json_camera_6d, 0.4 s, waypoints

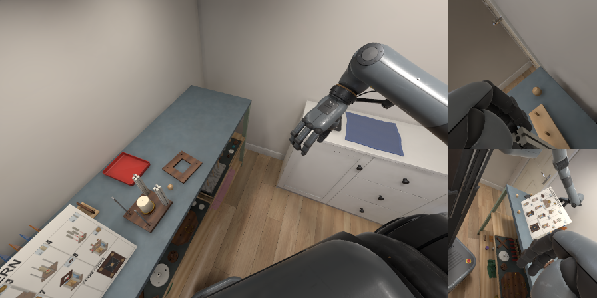R 263 -16 538, 0 66 75, -86 38 -33, 64, tips 17 6 124, 27 87 125, 6 87 125, -16 87 121. L -793 428 489, 1 65 76, 41 -69 59, 17, tips 17 -30 123, 25 -63 124, 6 -64 124, -14 -58 121. Base. Camera 803, 0 -65 -76
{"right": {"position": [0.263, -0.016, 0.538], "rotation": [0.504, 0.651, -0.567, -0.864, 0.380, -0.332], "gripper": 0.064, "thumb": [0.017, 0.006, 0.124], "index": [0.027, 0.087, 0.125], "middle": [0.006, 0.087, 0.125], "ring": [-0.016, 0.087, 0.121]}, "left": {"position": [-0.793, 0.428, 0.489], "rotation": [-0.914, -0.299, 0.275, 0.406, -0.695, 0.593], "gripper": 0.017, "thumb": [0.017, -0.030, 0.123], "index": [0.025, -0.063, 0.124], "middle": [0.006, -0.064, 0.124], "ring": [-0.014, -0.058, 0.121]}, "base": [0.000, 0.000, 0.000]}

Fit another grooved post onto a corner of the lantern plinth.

{"right": {"position": [0.263, -0.016, 0.538], "rotation": [0.504, 0.651, -0.567, -0.864, 0.380, -0.332], "gripper": 0.064, "thumb": [0.017, 0.006, 0.124], "index": [0.027, 0.086, 0.125], "middle": [0.006, 0.086, 0.125], "ring": [-0.016, 0.086, 0.121]}, "left": {"position": [-0.792, 0.378, 0.435], "rotation": [-0.906, -0.314, 0.283, 0.423, -0.689, 0.589], "gripper": 0.002, "thumb": [0.019, -0.045, 0.118], "index": [0.024, -0.053, 0.121], "middle": [0.006, -0.058, 0.122], "ring": [-0.014, -0.058, 0.121]}, "base": [0.000, 0.000, 0.000]}
